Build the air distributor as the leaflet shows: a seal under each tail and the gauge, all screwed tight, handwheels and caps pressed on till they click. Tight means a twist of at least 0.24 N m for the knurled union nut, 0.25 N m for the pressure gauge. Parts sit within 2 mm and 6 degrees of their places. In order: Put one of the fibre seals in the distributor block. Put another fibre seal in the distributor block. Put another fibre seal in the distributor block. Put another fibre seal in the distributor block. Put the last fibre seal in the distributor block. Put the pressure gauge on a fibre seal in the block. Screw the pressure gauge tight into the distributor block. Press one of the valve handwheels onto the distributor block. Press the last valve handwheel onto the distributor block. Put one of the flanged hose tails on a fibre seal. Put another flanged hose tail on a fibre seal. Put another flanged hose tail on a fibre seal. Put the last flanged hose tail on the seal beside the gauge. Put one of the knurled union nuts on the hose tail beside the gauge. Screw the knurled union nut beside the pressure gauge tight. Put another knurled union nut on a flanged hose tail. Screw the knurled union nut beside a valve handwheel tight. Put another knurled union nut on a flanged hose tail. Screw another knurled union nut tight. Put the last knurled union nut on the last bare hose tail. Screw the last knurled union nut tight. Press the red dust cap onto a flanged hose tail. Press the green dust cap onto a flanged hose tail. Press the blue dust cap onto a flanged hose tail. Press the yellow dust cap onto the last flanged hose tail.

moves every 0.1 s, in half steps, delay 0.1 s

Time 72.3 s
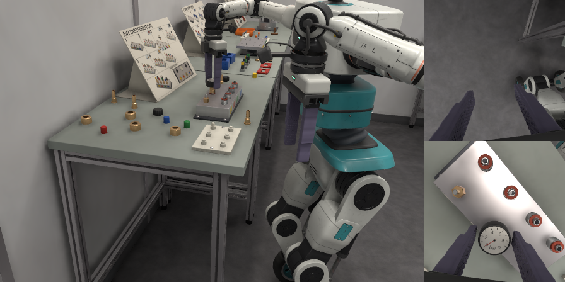C526 R502618610501600499545499411061e546551671 L546598435499600500485500599068e612554407

hold
hold
hold
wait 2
R500500500500504500500
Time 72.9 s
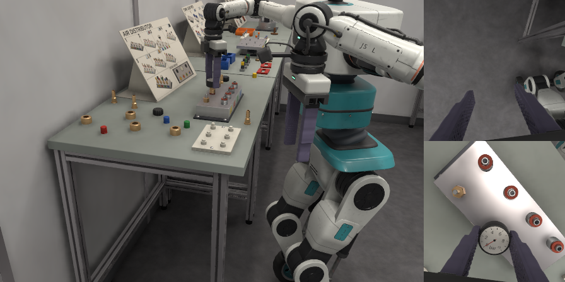C526 R502618610501600499545499411049e546551671 L546598435499600500485500599068e612554407

R500500500502536501500
R500500500502580501500e503492503
R500500500502602501500
R500500500502606501500
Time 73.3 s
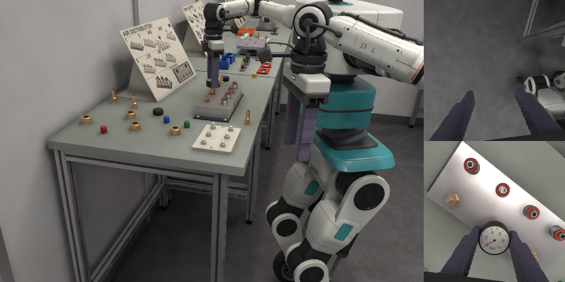C526 R502618610500600499516499401049e546550671 L546598435500600500485500599068e612554407

R500500500500608500500
R500500500500608500500
R500500500500606500500
R500500500500606500500e499492498
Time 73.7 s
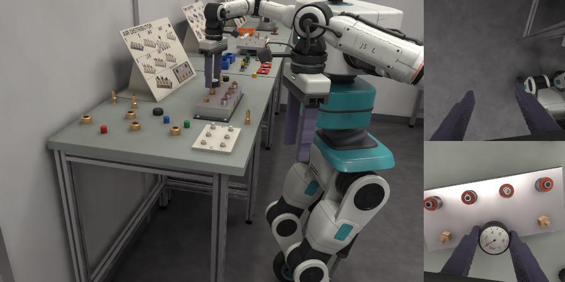C526 R502618610500600499432499427049e547551672 L546598435499600500485500599068e612554407

R500500500500608500500
R500500500500608500500
R500500500500608500500
R500500500500608500500
